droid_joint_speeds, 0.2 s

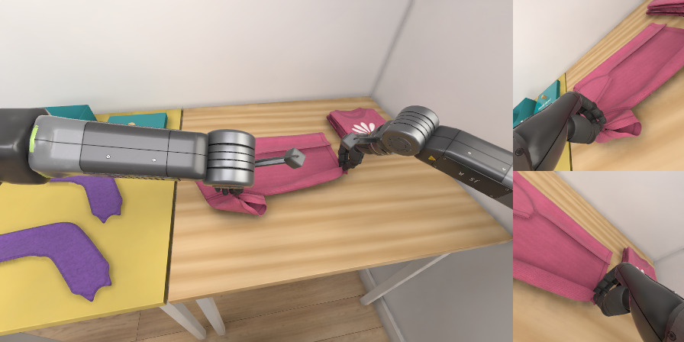R joints 76 69 -67 107 -120 65 -139, 543 -350 37, -2 0 -100, 100 0 -2, 0, tips 13 46 121, 17 58 125, 4 55 125, -12 50 122, -28 52 109. L joints 110 12 -100 108 61 -83 99, 480 -43 69, -3 0 -100, -100 1 3, 0, tips 14 -49 121, 23 -54 125, 4 -54 124, -12 -50 122, -28 -52 109. Torso joints 178. Base. Camera 164 -18 478, 67 -14 -73, -18 -98 3

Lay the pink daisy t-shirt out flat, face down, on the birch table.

[0.06, -0.03, 0.03, -0.07, 0.10, 0.07, -0.08, 1.00, 0.000, 0.000, 0.000, 0.000, 0.000, 0.000, 0.000, 0.000, 0.000, 0.000, 0.000, 0.000, 0.000, 0.000, 0.000, 0.17, -0.01, -0.02, -0.15, 0.20, 0.08, -0.14, 1.00, 0.000, 0.000, 0.000, 0.000, 0.000, 0.000, 0.000, 0.000, 0.000, 0.000, 0.000, 0.000, 0.000, 0.000, 0.000, -0.008, 0.000, 0.000, 0.00]
